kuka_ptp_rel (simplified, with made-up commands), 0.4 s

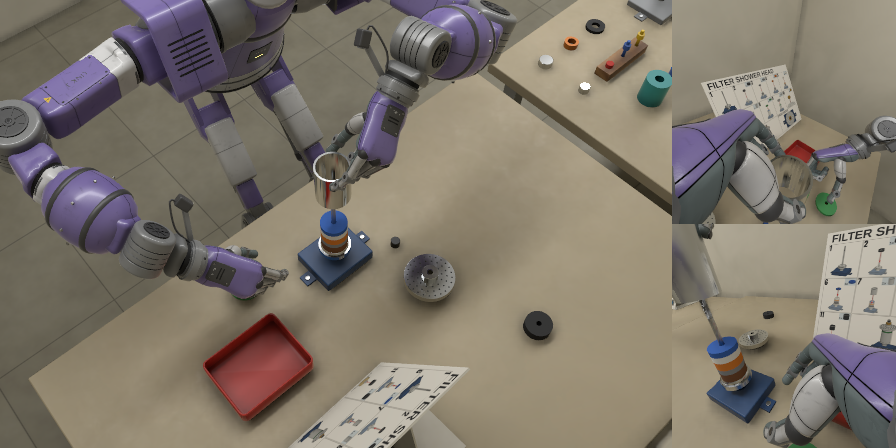R joints -37 98 62 105 135 -44 -7, 480 -251 97, -23 60 -76, 94 35 0, 33, tips 15 14 124, 15 80 126, 6 44 74, -10 40 65. L joints 118 21 -55 99 85 -71 59, 494 -116 281, -32 -56 -77, -87 50 0, 36, tips 15 -11 124, 15 -80 125, 6 -45 66, -10 -41 59. Torso joints 313. Base. Camera 1044 -469 1142, -45 29 -84, 57 82 -2

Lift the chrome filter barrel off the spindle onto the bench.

R: PTP_REL {A1 -1.18, A2 7.26, A3 5.09, A4 -3.32, A5 1.66, A6 -2.90, A7 2.02}
R: GRIP(34.1)
L: PTP_REL {A1 -1.02, A2 8.97, A3 3.06, A4 5.15, A5 5.93, A6 -1.61, A7 -2.74}
L: GRIP(21.2)
SET_torso({t1 1.2})
